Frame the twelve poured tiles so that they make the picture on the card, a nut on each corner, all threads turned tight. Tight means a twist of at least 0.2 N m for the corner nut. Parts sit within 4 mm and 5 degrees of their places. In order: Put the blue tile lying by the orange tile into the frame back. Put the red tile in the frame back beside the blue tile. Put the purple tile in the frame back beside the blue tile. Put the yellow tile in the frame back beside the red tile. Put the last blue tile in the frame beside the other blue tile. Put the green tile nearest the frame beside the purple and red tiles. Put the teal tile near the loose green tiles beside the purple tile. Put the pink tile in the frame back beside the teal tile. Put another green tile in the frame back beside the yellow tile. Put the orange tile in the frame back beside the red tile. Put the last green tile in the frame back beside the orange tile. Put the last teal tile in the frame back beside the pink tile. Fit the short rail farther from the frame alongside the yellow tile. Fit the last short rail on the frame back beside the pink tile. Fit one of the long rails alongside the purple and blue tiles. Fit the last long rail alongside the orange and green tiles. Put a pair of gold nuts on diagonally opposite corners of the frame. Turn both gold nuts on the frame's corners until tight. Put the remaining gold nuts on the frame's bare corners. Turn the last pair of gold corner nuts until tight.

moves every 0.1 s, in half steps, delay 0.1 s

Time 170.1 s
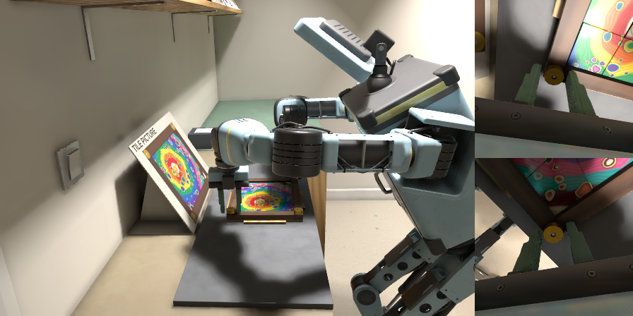C519 R544625560499600502406498535035e550582635 L491625502500600500600500509035e529560435

R500500500500390500500 L500500500500390500500
R500500500500390500500 L500498500500390500500
R500500500500388500500 L500500500500390500500
R499500499500388500500 L500500500500388500500
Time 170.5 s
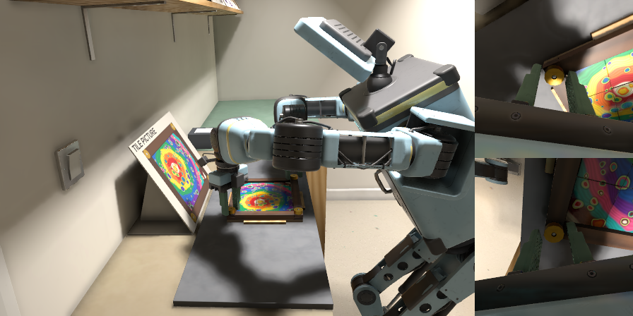C519 R544625560499600502411500455035e550582635 L491625502500600500560500580035e530557436

R500500500500390500500e500492503 L500500500500388500500e502486504
R500500500500390500500 L501500501499390501500
R500498500500390500500 L501498501499390501500
R500498500500390500500 L500498500500390500500
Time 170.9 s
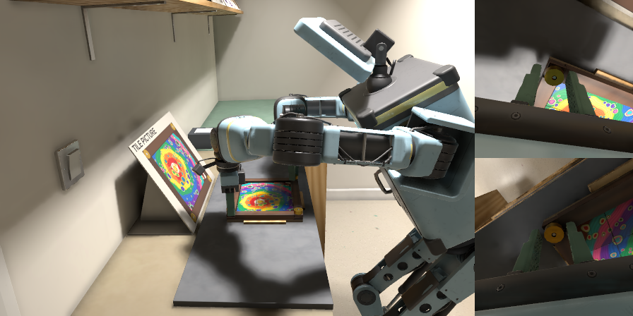C519 R544625559499600502474502403035e550581635 L491625502499600500481500598035e530555436

R500500500500388500500 L499500501501390499500e502484507
R500500500501390499500 L500502500500392500500
R500500500501400499500 L500500500500400500500
R500500500500416500500 L500500500500414500500
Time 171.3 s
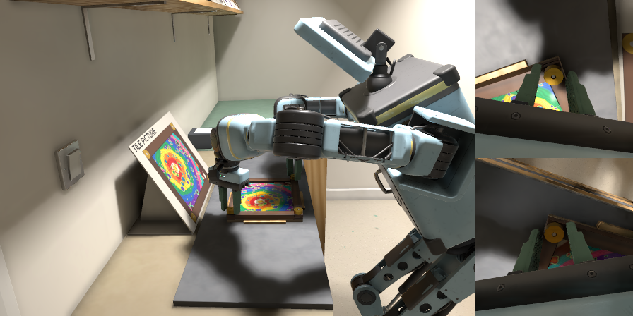C519 R544625559499600502554502416035e550581635 L491625502499600500415499553035e530552438

R500500500500450500500e502494504 L500498500500448500500
R500500500500482500500 L500500500500482500500
hold
R500502500499500499477 L500502500500500500477
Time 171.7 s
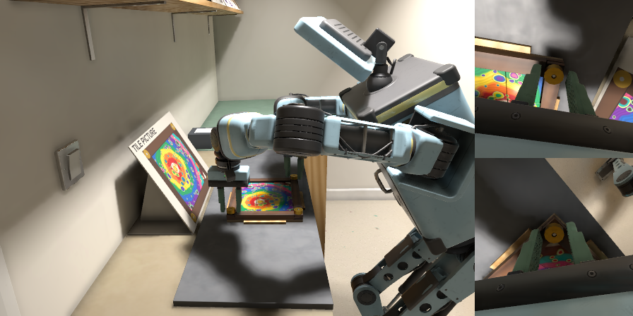C519 R544625559499600502583502444035e550580635 L491625502499600500401499514035e531550438

hold
hold
hold
R499500501501504501500 L500498500500504500500
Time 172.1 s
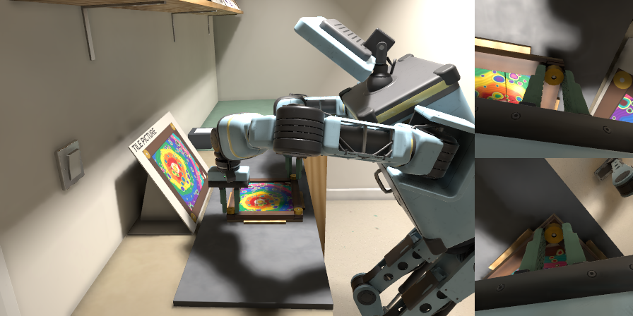C519 R544625559500600502583501444024e551581636 L491625502499600500401499514024e531550438

R499500501501524501500 L500498500500524500500
R499500501500548500500 L500498500500548500500
R499500501500574500500 L500498500500574500500
R499500501501596501500 L500498500500596500500
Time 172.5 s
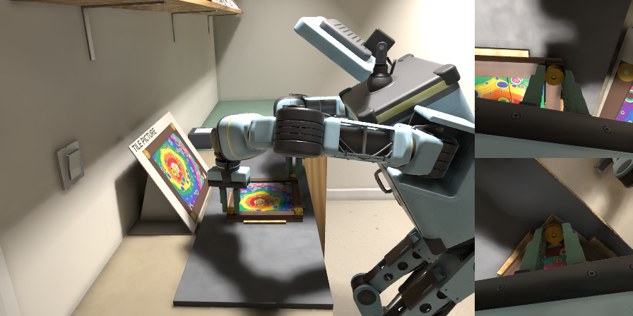C519 R544625559500600502567501425024e551581635 L491625502499600500408499538024e530552437

R499500501501606501500e499496499 L500498500500606500500e501508496
R499500501501608501500 L500498500500608500500
R499500501501608501500 L500498500500608500500
R499500501501610501500 L500500500500608500500
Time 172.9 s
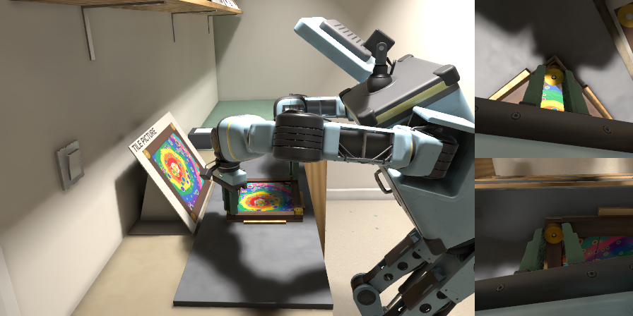C519 R544625559500600502495501400024e550581635 L491625502500600500462500593024e530555436

R499500501501610501500 L500500500500610500500
R499500501501608501500e500496500 L500500500500610500500e501506499
R499500501501608501500 L500500500500608500500
R499500501501608501500 L500500500500608500500
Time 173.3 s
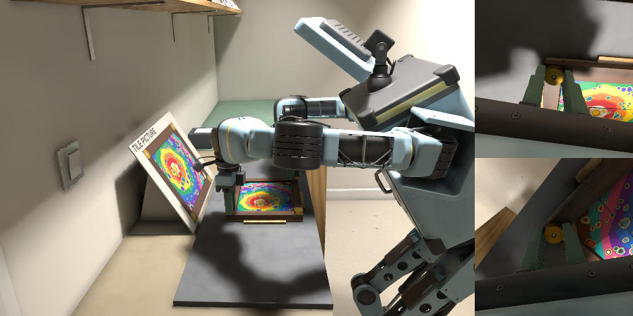C519 R544625559499600501431501428024e551582635 L491625502499600500533500594024e530557436

R499500501501608501500 L500500500500608500500
R500500503500608500500e500498500 L500500500500608500500
R500500503500608500500 L500500500500608500500
R500500503501608501500 L500500500500610500500e500504497
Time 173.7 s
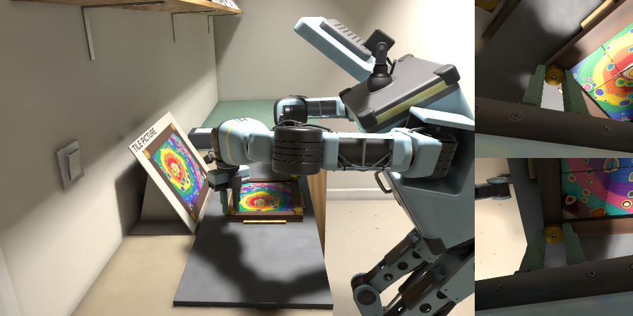C519 R544625559499600502400499501024e550582635 L491625502499600500591500541024e529559435

R500500503500608500500 L500500500500610500500
R500500503500606500500 L500500500500608500500
R500500503501606499500e500500500 L500500500500608500500
R500500503501608499500 L500500500500608500500
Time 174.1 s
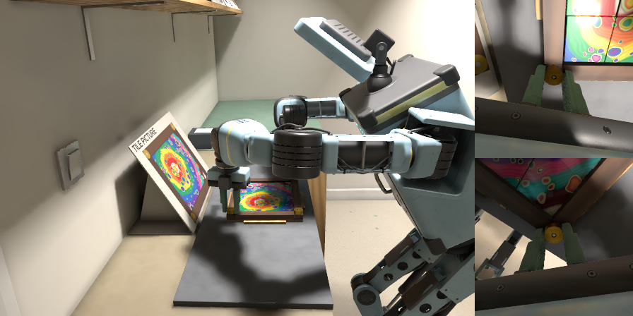C519 R544625559499600502431498573024e551582635 L491625502499600500592501461024e529561435

R500500503501608501500 L500500500500608500500
R500500503501608501500 L500500500500608500500e499504501
R500500503500608500500 L500500500500608500500
R500500503500608500500e500496500 L500500500500610500500
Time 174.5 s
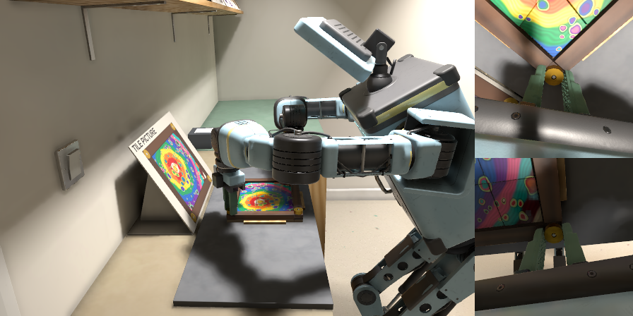C519 R544625559499600502515498599024e551583635 L491625502499600500525501403024e529563434

R500500503500606500500 L500500500500610500500
R500500503500604500500 L500500500500604500500e499504501
R500500503500586500500 L500500500500586500500
R499500501500562500500 L500500500500562500500
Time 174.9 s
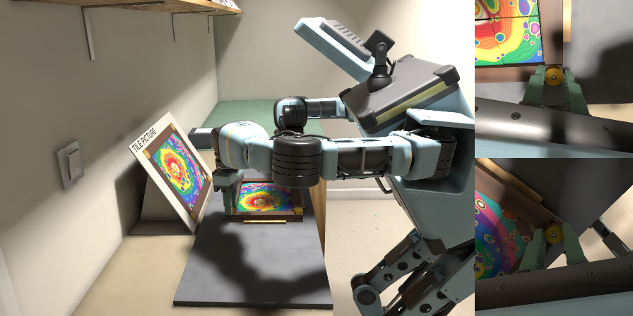C519 R544625559499600501575500566024e551583635 L491625502499600500457500410024e529564434

R500500500501532499500 L500500500500534500500
hold
R499500501500502500500
hold
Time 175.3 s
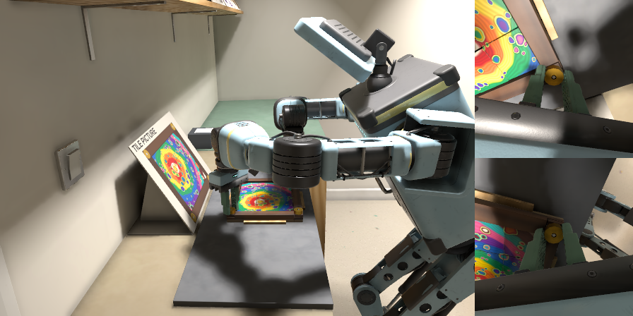C519 R544625559499600501591500542024e551583635 L491625502499600500432500427024e529565434

R499500501500500500511 L500500500500500500511
hold
hold
hold
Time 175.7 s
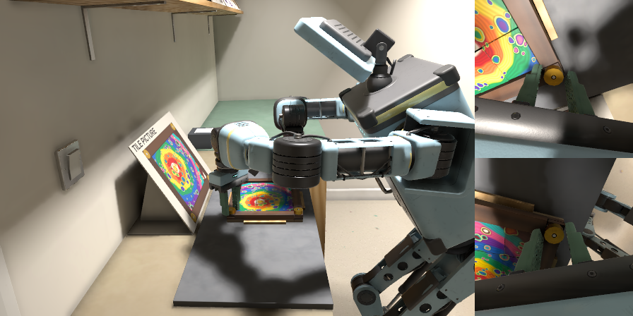C519 R543625560499600501591500541035e551583635 L491625502499600500432500427035e529565434

R501500499500494500500 L500500500500494500500
R503500500500464500500 L500500500500464500500
R501500501500430500500 L500500500500430500500e500488503
R500500500500406500500 L500500500500406500500
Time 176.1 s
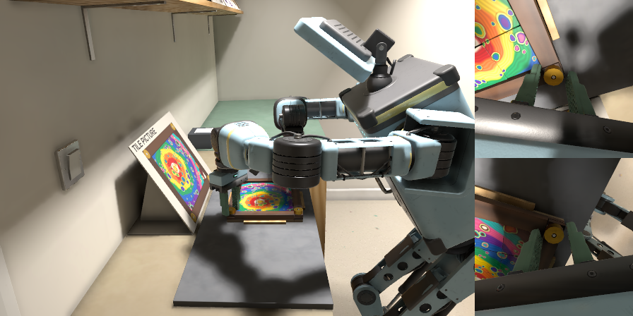C519 R544625560499600501586500551035e551583635 L491626502499600500441500419035e529565434

R500500500500394500500e498492496 L500498500500394500500
R500500500500390500500 L500498500500390500500
R500500500500390500500 L500500500500390500500
R500500500500390500500 L500502500500390500500
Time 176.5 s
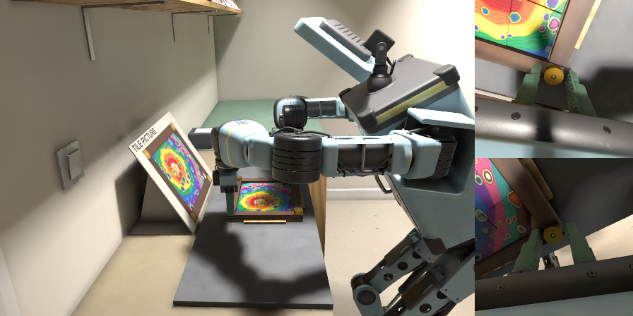C519 R544625560499600502527499596035e551582635 L491625502499600500513500401035e529562435

R500498500500390500500 L500500500500390500500
R500500500500390500500e498492496 L500500500500388500500e501488501
R500500500501388499500 L500500500500388500500
R500500500500388500500 L500498500500390500500
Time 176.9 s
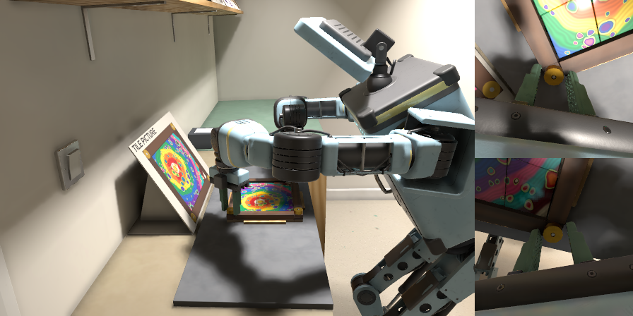C519 R544625560499600502438498579035e550582635 L491625502500600500588500452035e529561435

R500500500500390500500 L500500500500390500500
R500500500500390500500 L500500500500390500500e501488501
R500500500500390500500 L500500500500390500500
R500500500500390500500e500492500 L500500500499390501500
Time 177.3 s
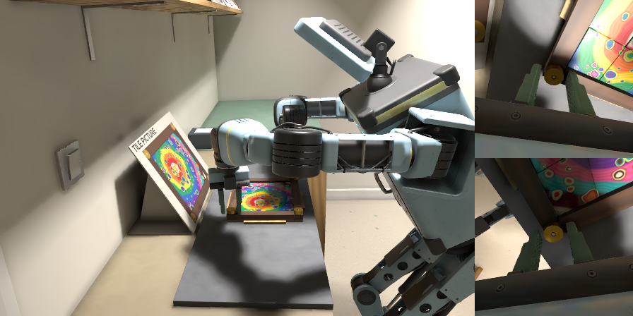C519 R544625560499600502402499517035e551582635 L491625502500600500598500522035e529560435

R500500500500388500500 L500500500500388500500
R499500501500388500500 L500500500500388500500
R500500500500390500500 L500500500500390500500e500488506
R500500500500390500500 L499500501499390501500
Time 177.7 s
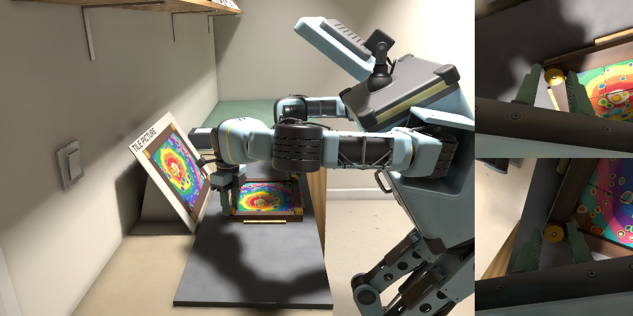C519 R544625560499600502421500438035e551581635 L491625502500600500549500587035e530558436

R500500500500390500500 L500498500499390501500
R500500500500390500500e500494500 L500500500500390500500
R500500500500390500500 L500500500500390500500
R500500500500388500500 L500500500500390500500e503482506
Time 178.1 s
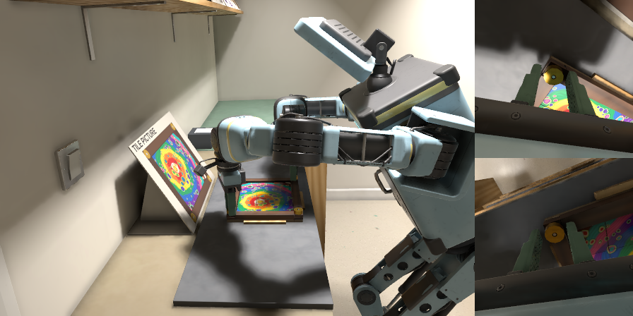C519 R544625560499600502502502400035e551581636 L491625502500600500459500591035e530555437

R500500500500390500500 L500500500500390500500
R500498500500400500500 L500500500500398500500
R500498500500416500500e501494501 L500498500500414500500
R500502500500450500500 L500500500500450500500
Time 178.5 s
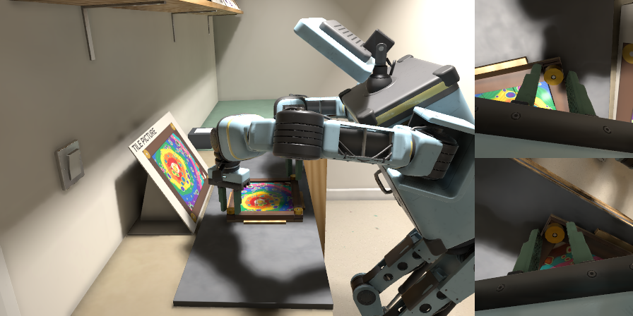C519 R544625560499600502572502431035e551581636 L491625502500600500407500536035e530551438

R500502500500482500500
L500502500500498500500
R499498499500500500477 L500500500500500500477
hold
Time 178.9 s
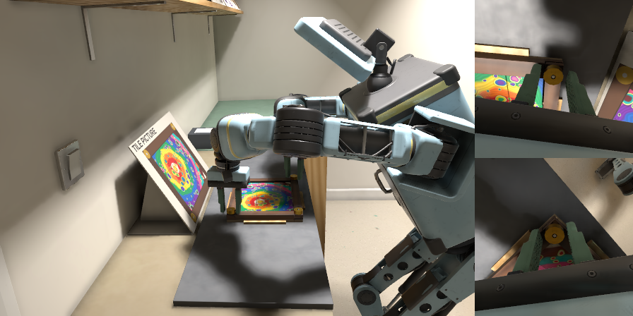C519 R544625560499600502582502442035e551581636 L491625502500600500402500522035e530551438

R500500500
hold
R499500501500506500500 L500500500500506500500
R499500501500536500500 L500500500500536500500
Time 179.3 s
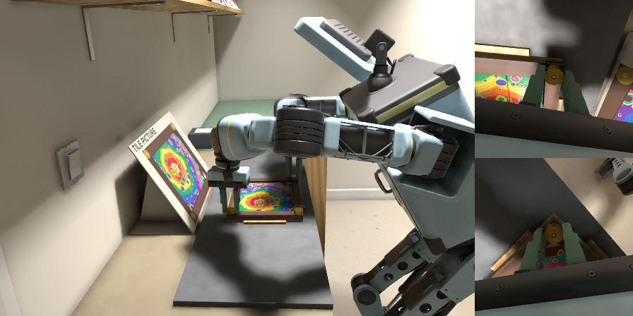C519 R544625559499600502581502442024e551581635 L491625502500600500402500522024e530551438

R499500501500572500500 L500500500500570500500
R499500501500594500500 L500500500500594500500
R499500501500606500500e500496500 L500500500500606500500
R499500501500612500500 L500500500500610500500
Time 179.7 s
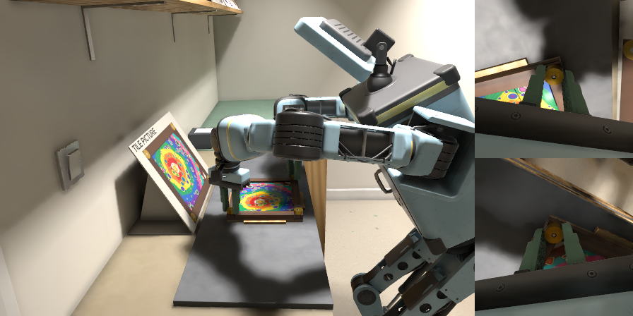C519 R544625559499600502548502412024e551581635 L491625502500600500422500563024e530553437

R499500501500612500500 L500500500500610500500e499508499
R499500501501612501500 L500500500500610500500
R499500501501612501500 L500500500500610500500
R499500501501612501500e500498500 L500500500500610500500
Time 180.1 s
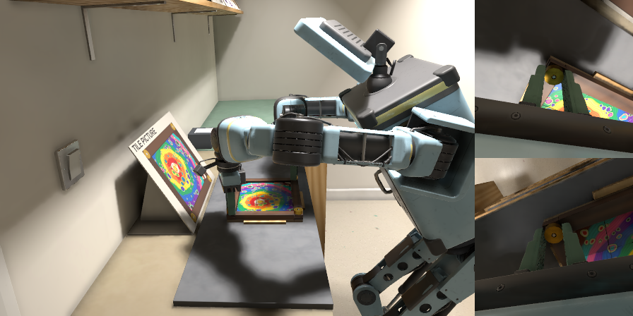C519 R544625559499600502458501409024e550582635 L491625502499600500504500600024e530557436

R499500501501612501500 L500500500500612500500
R499500501501612501500 L500500500500612500500
R500500503500612500500 L500500500500610500500e499506499
R500500503500612500500 L500500500500610500500
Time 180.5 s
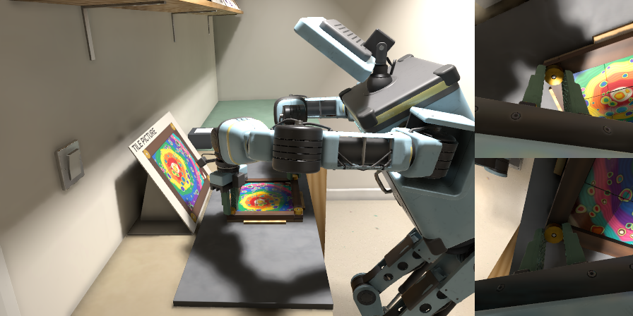C519 R544625559499600502404500470024e551582635 L491625502499600500577500564024e530559435

R500500503501612501500 L500500500500610500500
R500500503501610501500e497498500 L500500500500610500500
R500500503500610500500 L500500500500612500500e500506497
R500500503500612500500 L500500500500612500500
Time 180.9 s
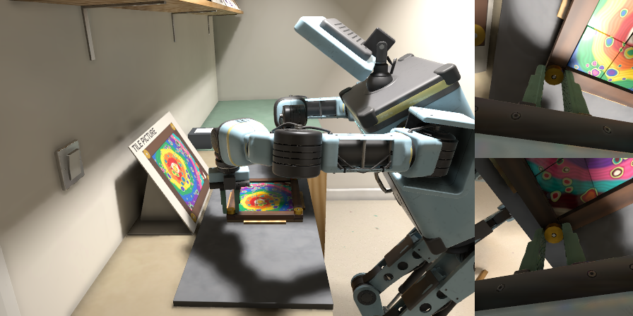C519 R544625559499600502409498542024e550582635 L491625502499600500600501497024e529561435

R500500503500612500500 L500500500499610499500
R500500503500610500500 L500500500499610499500
R500500503500610500500 L500500500500610500500e499502501
R500500503500610500500e500498500 L500500500500610500500
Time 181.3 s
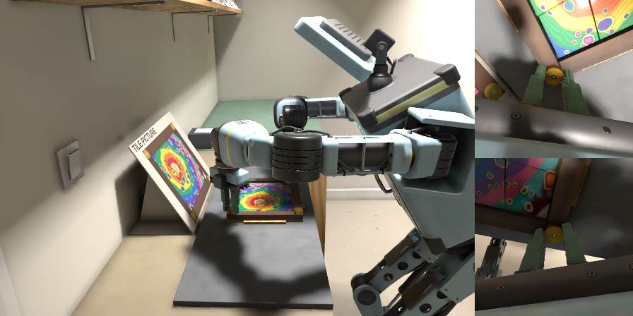C519 R544625559499600502470498595024e551583635 L491626502499600500565501424024e529562435

R500500503500610500500 L500500500499612499500
R500500503500612500500 L500500500499612499500
R500500503500610500500 L500500500500608500500
R501500501500600500500e500498500 L500500500500600500500
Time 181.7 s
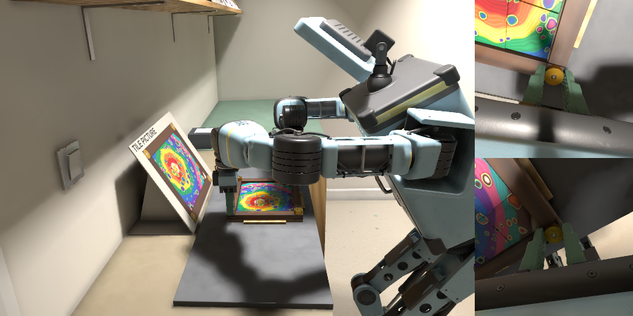C519 R544625559499600502559499581024e551583635 L491626502500600500477500403024e529564434

R501500501500586500500 L500500500500586500500
R501500501500552500500 L500500500500552500500
hold
hold
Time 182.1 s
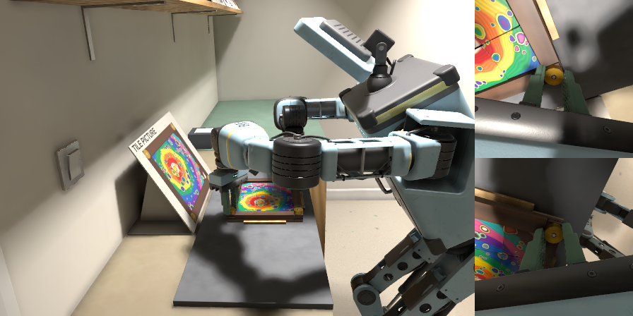C519 R544625559499600502591500541024e551583635 L491626502499600500432500426024e529565434

hold
R499500501500500500511 L499500499500500500511
hold
hold
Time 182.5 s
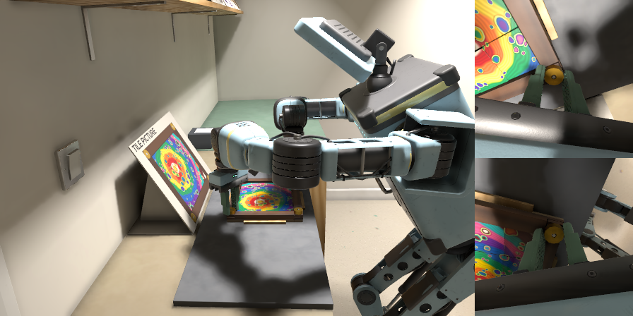C519 R543625560499600502591500541035e551583635 L491626502499600500432500426035e529565434

hold
R501500499500480500500 L501500501500480500500
R501500499500446500500 L501500501500446500500e500490503
R500500500500416500500 L500500500500418500500
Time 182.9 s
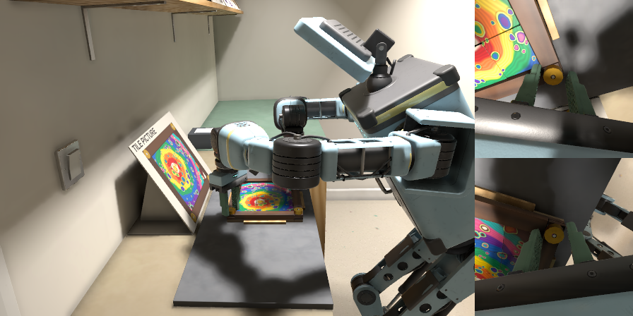C519 R543625559499600502582500557035e551583635 L491626502500600500447500415035e529564434

R500500500500398500500 L500500500500400500500
R500500500501392499500 L500502500500392500500
R500500500501390499500e497494497 L500500500500390500500e500490500
R500500500500390500500 L500500500500390500500
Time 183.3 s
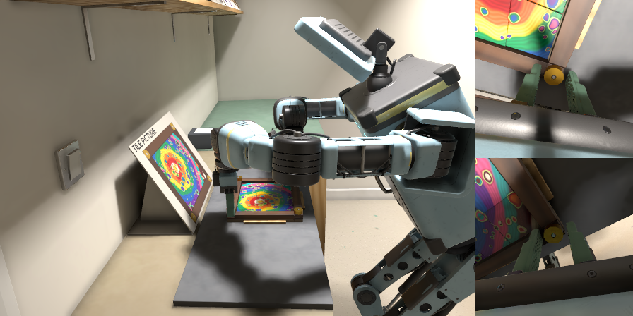C519 R543625559500600502517498599035e550583635 L491626502500600500523500403035e529563435

R501500501500390500500 L500498500500390500500
R500500500500390500500 L500500500500388500500
R500500500500388500500e500494500 L500500500500388500500e501490501
R500500500500388500500 L500500500500390500500
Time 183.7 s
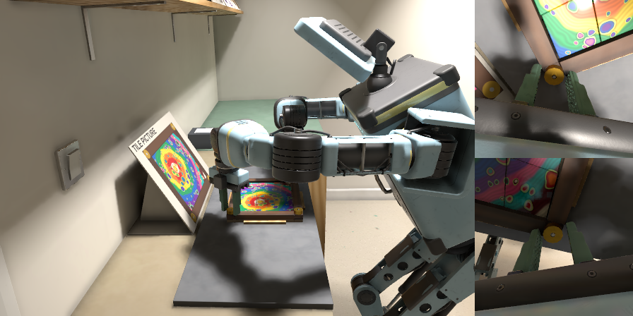C519 R544625560499600502438498579035e551582635 L491626502500600500588500452035e529562435

R500500500500390500500 L500498500500390500500
R500500500501390499500 L500500500500390500500
R500500500501390499500 L500500500500390500500e501486501
R500500500500390500500 L500500500500390500500
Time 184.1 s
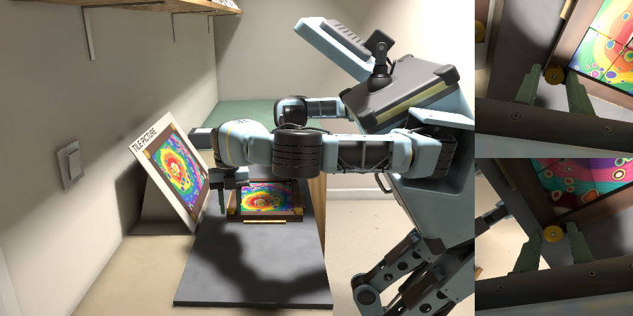C519 R544625560499600502402499518035e550582635 L491626502500600500598500522035e529561435

R500500500500390500500 L500500500499388501500
R500500500500388500500e500492503 L500500500499388501500
R500500500500388500500 L500500500500390500500
R500500500500390500500 L500500500500390500500e502486504
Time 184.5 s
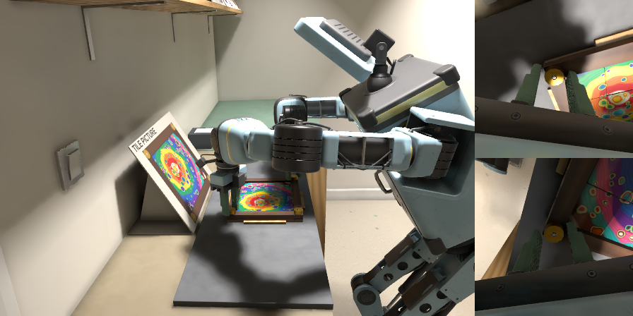C519 R544625560499600502428500431035e551581636 L491626502499600500540500592035e530558436

R500500500500390500500 L500500500500390500500
R500500500500390500500 L500498500500390500500
R500500500500390500500 L501500501500390500500
R500500500500388500500 L500500500500390500500e502482507
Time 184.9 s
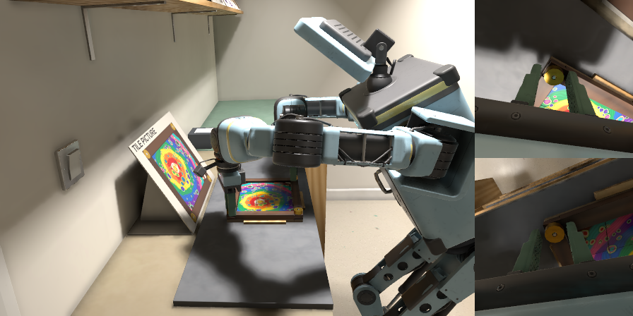C519 R544625560499600502492501400035e551581636 L491625502500600500469500595035e530556436

R500500500501388499500 L500500500500390500500
R500500500501396499500 L499498501500394500500
R500500500500406500500e500494503 L500502500500404500500
R500500500500432500500 L500500500500432500500
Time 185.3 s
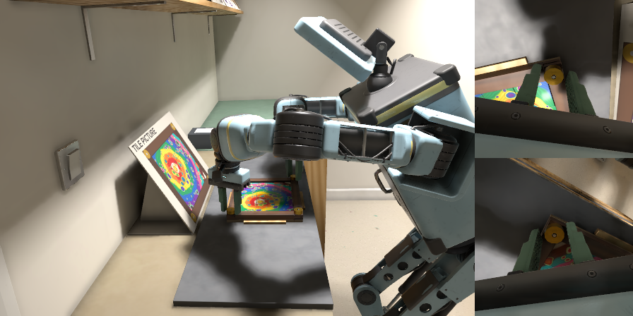C519 R544625560499600502572502431035e551581635 L491626502499600500407499536035e530552437

R500500500500468500500 L500500500500468500500
L500500500
hold
R500500500500500500477 L500500500500500500477
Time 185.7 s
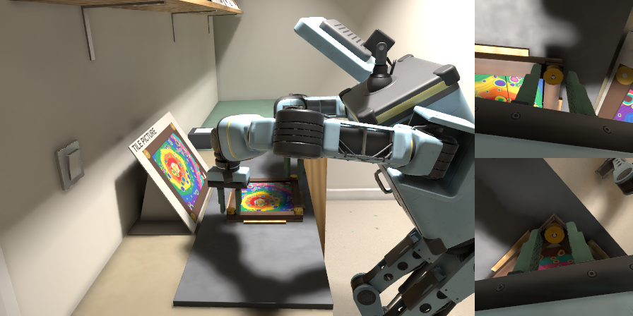C519 R544625560499600502581502442035e551581635 L491626502499600500402499522035e530552438

hold
hold
hold
R499500501500520500500 L500500500500520500500
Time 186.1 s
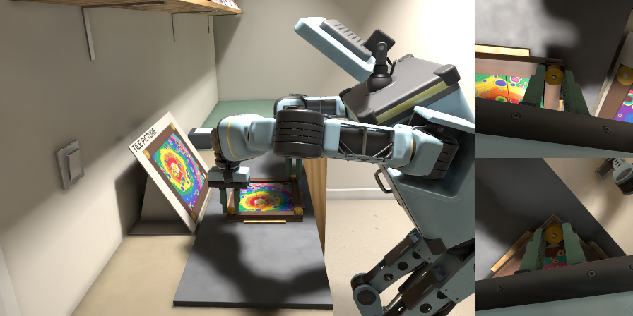C519 R544625559499600502581502442024e550581635 L491626502500600500402499522024e530552438

R499500501500554500500 L500500500500554500500
R499500501500582500500 L500500500500584500500
R499500501500600500500 L500500500500600500500e499506499
R499500501500610500500 L500500500500608500500
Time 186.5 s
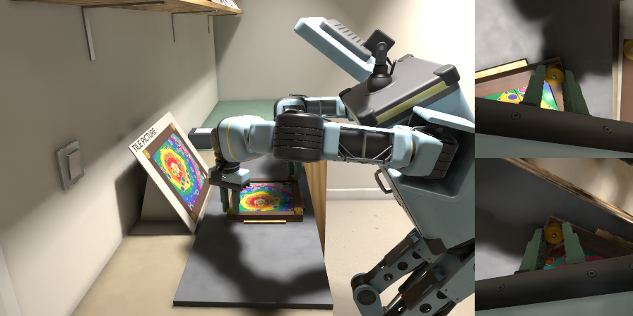C519 R544625559499600502539502408024e551581635 L491626502499600500429499570024e530554437

R499500501500612500500e500496500 L500500500500610500500
R499500501501612501500 L500500500500610500500
R499500501501612501500 L500500500500612500500
R499500501501612501500 L500500500500612500500
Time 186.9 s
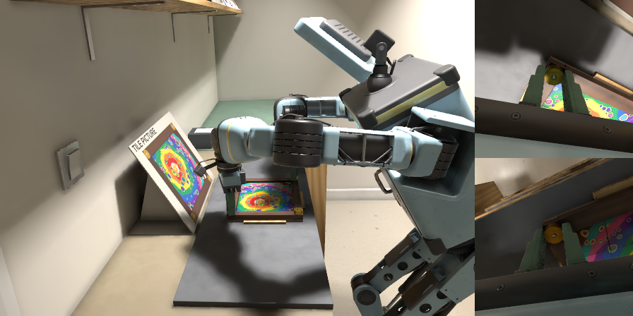C519 R544625559499600502458501409024e550581635 L491626502499600500504500600024e530557436

R499500501501612501500 L500500500500610500500e500508497
R497500503501612501500 L500500500500610500500
R497500503501612501500 L500500500500610500500
R500500503501612501500e499498501 L500500500500610500500
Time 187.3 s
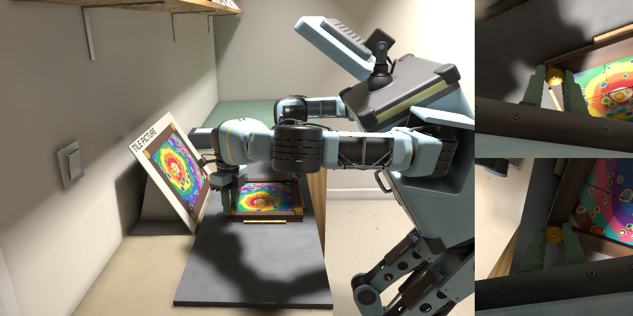C519 R544625559499600502408500460024e551582635 L491626502499600500570500572024e530558435

R500500503501612501500 L500500500500612500500e499506499
R500500503501612501500 L500500500500612500500
R500500503500612500500 L500500500500610500500
R500500503500612500500 L500500500500610500500
